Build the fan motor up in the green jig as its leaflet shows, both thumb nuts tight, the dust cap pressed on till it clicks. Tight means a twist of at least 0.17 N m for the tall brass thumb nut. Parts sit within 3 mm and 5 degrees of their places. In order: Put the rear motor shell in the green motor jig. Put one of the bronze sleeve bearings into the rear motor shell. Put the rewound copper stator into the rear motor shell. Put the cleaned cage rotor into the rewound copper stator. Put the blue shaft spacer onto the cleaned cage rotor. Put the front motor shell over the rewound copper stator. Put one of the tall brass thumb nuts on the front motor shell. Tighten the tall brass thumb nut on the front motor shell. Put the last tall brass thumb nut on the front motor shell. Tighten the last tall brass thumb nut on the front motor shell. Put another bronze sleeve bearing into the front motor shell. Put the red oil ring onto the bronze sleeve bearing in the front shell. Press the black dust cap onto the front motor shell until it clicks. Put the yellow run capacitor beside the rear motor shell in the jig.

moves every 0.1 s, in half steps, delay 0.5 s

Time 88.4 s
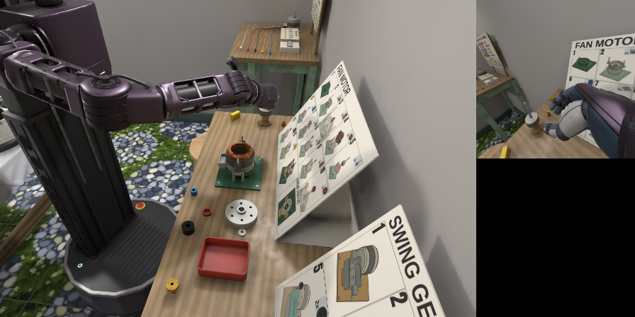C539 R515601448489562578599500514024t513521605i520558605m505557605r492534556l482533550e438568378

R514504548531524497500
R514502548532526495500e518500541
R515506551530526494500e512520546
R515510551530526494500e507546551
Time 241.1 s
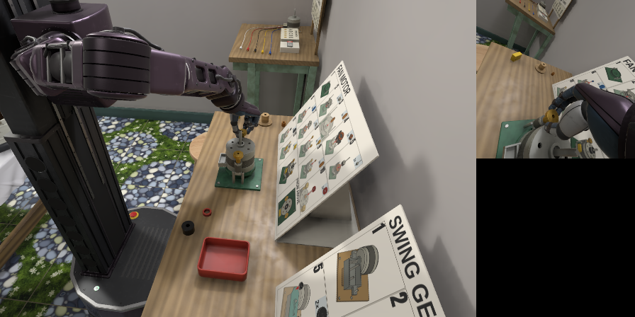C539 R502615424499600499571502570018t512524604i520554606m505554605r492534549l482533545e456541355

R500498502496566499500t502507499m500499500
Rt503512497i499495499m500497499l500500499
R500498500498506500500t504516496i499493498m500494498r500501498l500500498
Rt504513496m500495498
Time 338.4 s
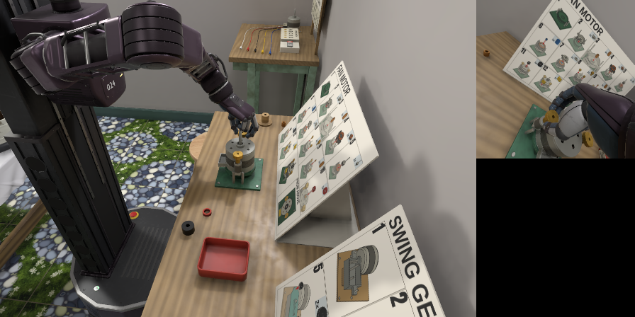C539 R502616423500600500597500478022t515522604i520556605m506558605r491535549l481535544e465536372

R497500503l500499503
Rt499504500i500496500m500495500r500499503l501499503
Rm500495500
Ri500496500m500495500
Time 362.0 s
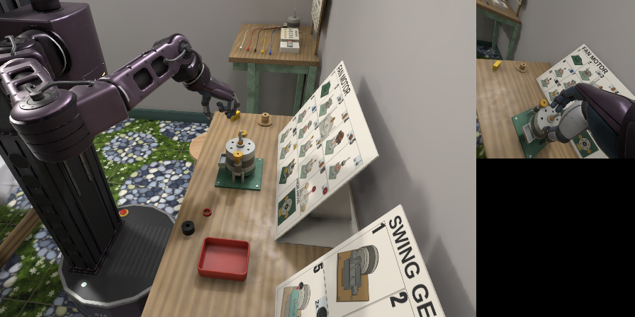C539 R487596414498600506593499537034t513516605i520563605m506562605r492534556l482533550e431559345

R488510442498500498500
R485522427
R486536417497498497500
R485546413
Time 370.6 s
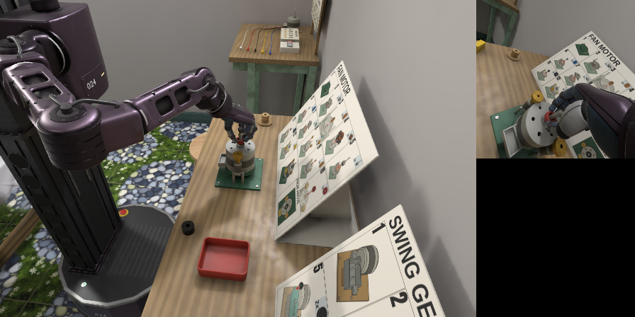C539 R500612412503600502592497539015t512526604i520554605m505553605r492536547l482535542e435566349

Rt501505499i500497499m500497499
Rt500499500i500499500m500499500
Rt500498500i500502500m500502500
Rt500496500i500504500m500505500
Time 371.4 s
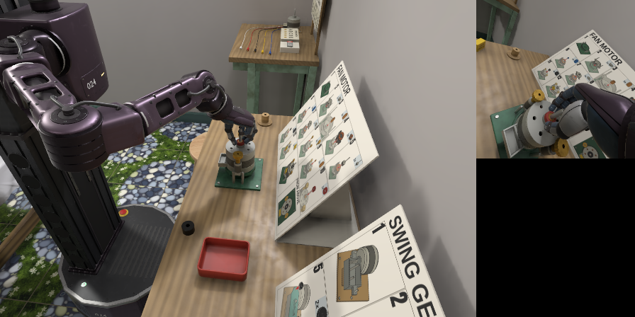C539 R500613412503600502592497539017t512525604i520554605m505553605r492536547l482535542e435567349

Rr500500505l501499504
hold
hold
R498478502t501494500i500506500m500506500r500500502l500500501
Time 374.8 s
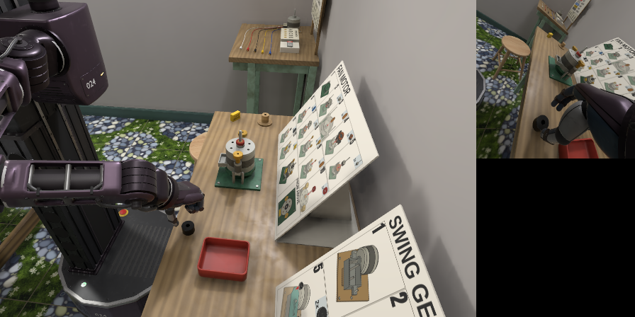C539 R470628362500600499561500580042t513512604i520566605m505567605r492534556l482532550e395568330

hold
hold
hold
R500500500t500506500i500495500m500490500
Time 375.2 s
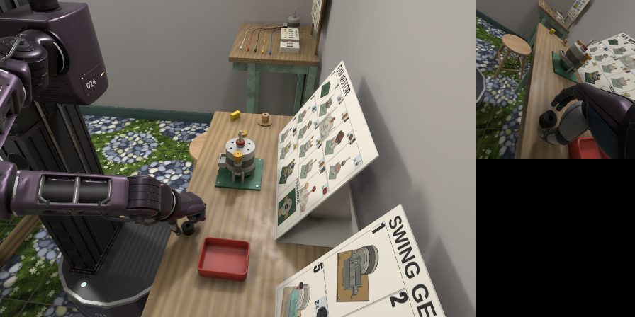C539 R470636362500600500561500580042t513512604i520566605m505567605r492534556l482532550e397571331

R500500500500500502500
Ri500495500m500495500
Rt500504500i500496500m500497500
Rt500504500i500496500
Ri500496500
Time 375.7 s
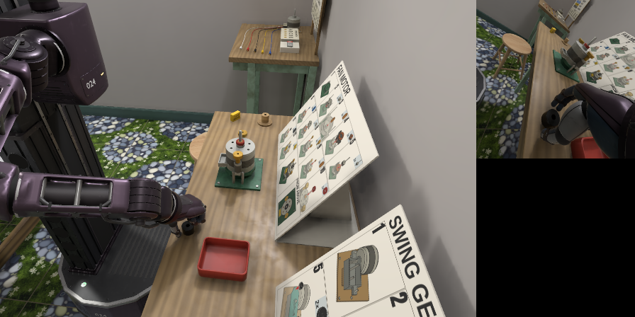C539 R470638362500600500561500580042t513512604i520566605m505567605r492534556l482532550e397571331

Rt500504499i500499500m500497499
Rt501512497i499496499m500493497r500500498l500501498
Rt501520494i499492498m500490496l501500498
Rt501520494i499491497m500489496r500500497l501500498
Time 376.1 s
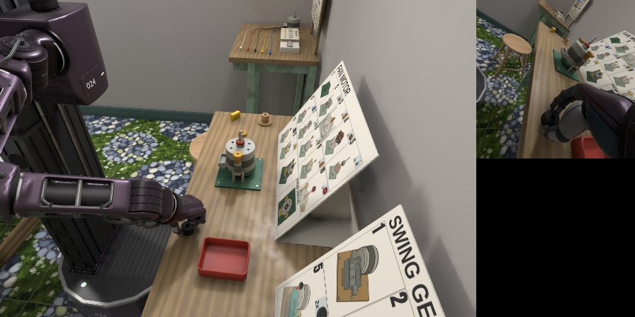C539 R470638361499600500561500580029t513518604i520560605m505558605r492534556l482532550e397571331

Rt501517496i499491498l501500498
Rt500513497i499493499m500491498r500500498
Rm500492498r500500498l500500498
R502488502t500510497i500496499m500494498r500500498l500500498
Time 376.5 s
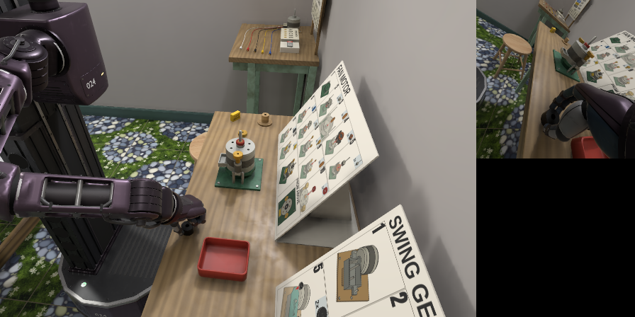C539 R470638361499600500561500580024t513521604i520558605m505557605r492534555l482533549e397571331

R501468504498504500500t500507498i500497499m500496498r500500498
R506446511498508500500t500505499i500499500m500497499r500500498l500501498
R511426523500514500500t500504499r500501498l500501499
R519418535502518500500t500507499i499498500m500496499
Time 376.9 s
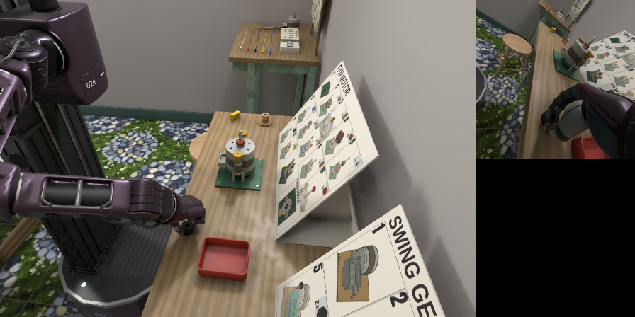C539 R470638361499600500561500580022t513521604i520557605m505556605r492534552l483533547e397571331

R528416549500520500500i499497499l500501500e516476500
R536422561500520500500t500509498i499495498m499494498r499501499l500501499
R542428571500520500500t500510498i500495499
R542440577502522500500i500496499r500501499
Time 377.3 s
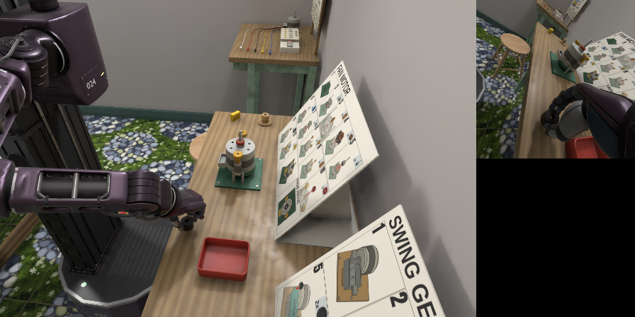C539 R470632362500600500563501578023t513521604i520557605m506556605r492534550l482533545e396569331

R546446580500522500500t500509498r500501499
R547450582500522500500t500507499i500497500m500496499
R549456585500522500500t500506499i500498500r500500501l500500501
R548464587502522500500t500505499
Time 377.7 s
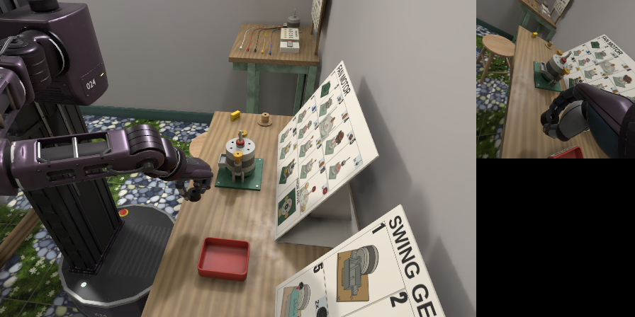C539 R476616371500600500572500569023t513521604i520557605m505556605r492535549l482535544e399565331

R550468589500520500500m501497499r500499502l500499502
R547476584500520500500t500505499
R541484573500518498500t500504499i499499499r500499502l501499502
R531496556500514498500t500503499
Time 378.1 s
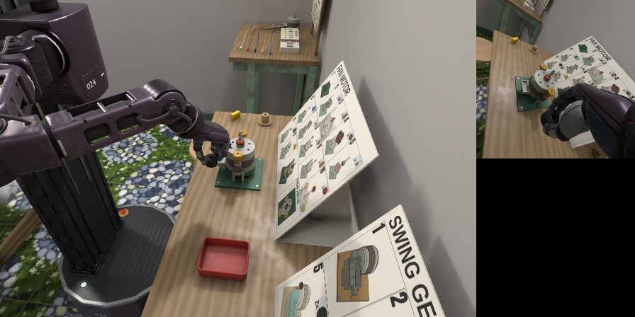C539 R484606384499600500581501559023t513521604i520557605m505556605r492536548l482535543e412562335

R518508537r500499502l501500502
R508512520t500506499i500498500l500500501
Rt501511498i500496499m499495498r500500499
R499502504t501515497i500494499m499492498l500500498
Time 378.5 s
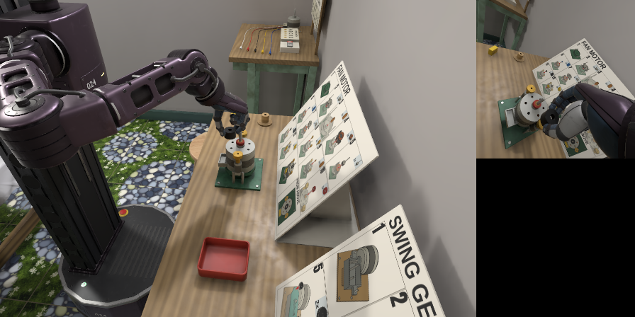C539 R495598403498600500589501545024t513520605i520557606m505556606r492535549l482534545e429560344

R497500503500502500500t501514497r500500498
Rt501512498m500493498r500500498
Rt500508498i499496499m500495498r500501498l500501498
R500498502t500506499i499497499m500496498
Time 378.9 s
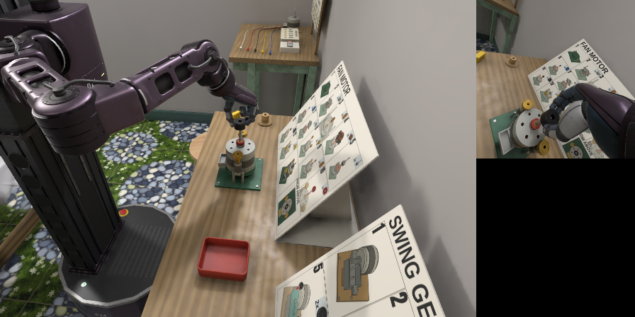C539 R500599411499600501592501539024t513520604i520557605m506556606r492534551l482534547e437560350

Rt500505499i499498500l500501500
Rt500505499m500497499r500500501l500500501
R498500502t500504499i500499500m500498499r500500502l500499502
R500510502t500503499r500499502e495498495
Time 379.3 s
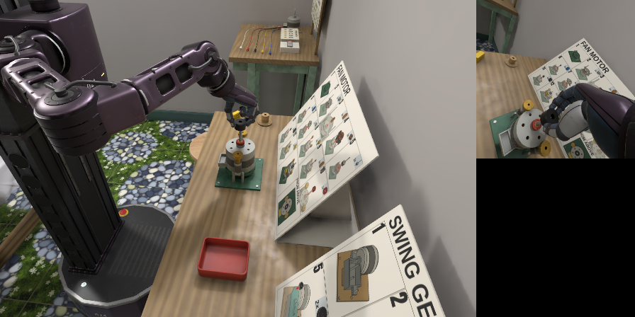C539 R500599412499600501592501538022t513521605i520557605m505555606r492534550l482534545e437560350

R500522500500500498500r500499502l501499502
R500526500r500499502
R498524502t500506499i500498499m500497499
R500516502t501509499i500497499m500496499r500501500
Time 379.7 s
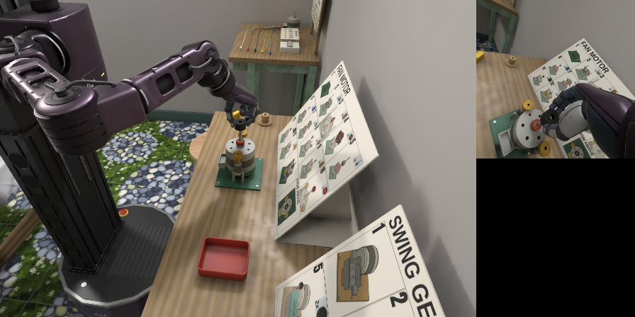C539 R500599412499600501592501538024t513520605i520557606m505555606r492535549l482535544e437560350

R500508502t501510498i500496499m500495499r500501498l500501499
R498504502t501510498i499496499l500500498
R497502503t500508498i499497499r500500498l500500498
R498502502t500506499m500496499r500501498l500501498
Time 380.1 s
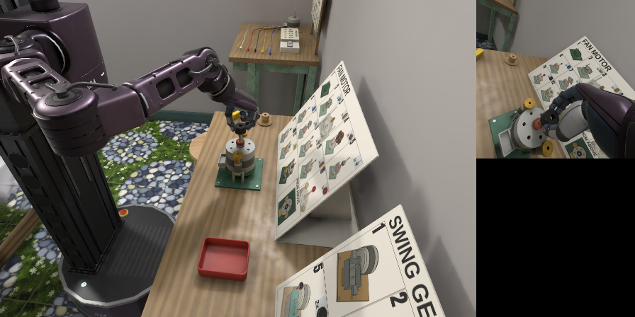C539 R501603411500600501592500538024t513520604i520557605m505556605r492534551l482533547e436561350

R498502502t500505499i500498500m500497499r500500499l500501500
Rr500500501l500500501
R500502502
Rt500504500i500498500
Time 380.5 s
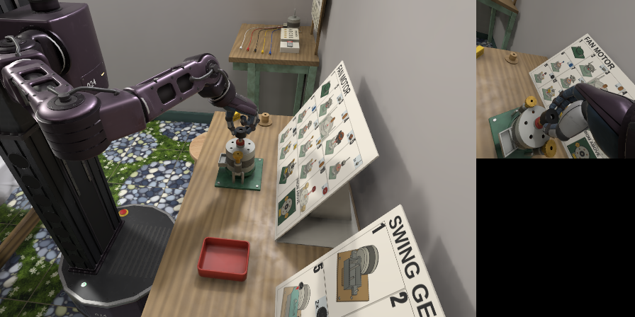C539 R501605411500600501592500538023t513521604i520557605m505556606r492535550l482534546e436562350

R499502504t499503500i500499500r500500501l500500501
Rm500498499r500499502l500500502
Rt500503499
Rr500500502l501499502
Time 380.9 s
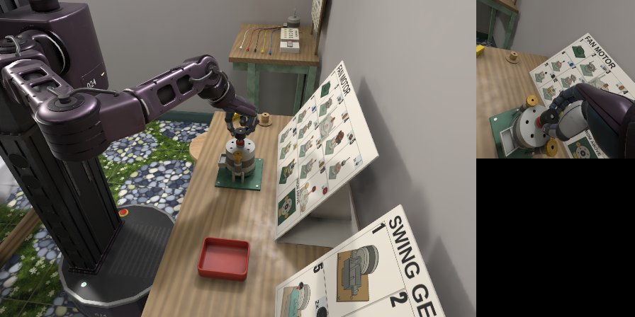C539 R500606411500600501592500538024t513520605i520557605m505556606r492535549l482534545e436563349

Rt500502499
Rr500500501
Rt500503500
Rt500507499i499498499m500497499
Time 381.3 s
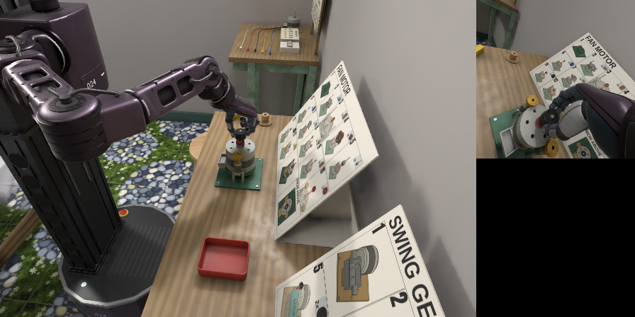C539 R501606411500600501592500538024t513520605i520557606m505556606r492535551l482534546e436563350

R500506502t501513497i499495498m500494498r499500499l500500499
R498516502t502521494i499491497m500490496r499500498l500500498
R498526502t502524492i499489497m499488495
R498528502t502524492m499488495r500500498l500500498
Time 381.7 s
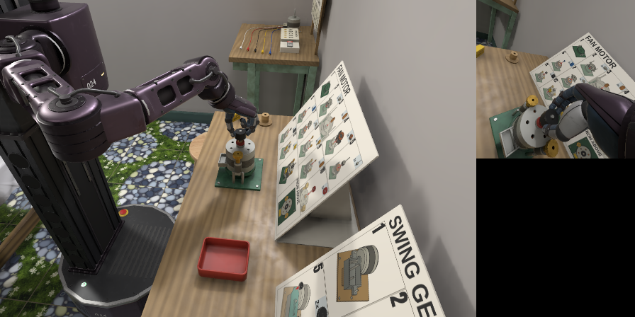C539 R501606411500600501592500538025t513519605i520557606m505556606r492534553l482533548e436563350

R500522502i498488497r500500498l501501498
R500516502t502522493r500500498
R500510502t502521493i498489497m500489496r500501498l500501498
R500508502t501519494i499491497m500491496r500501498
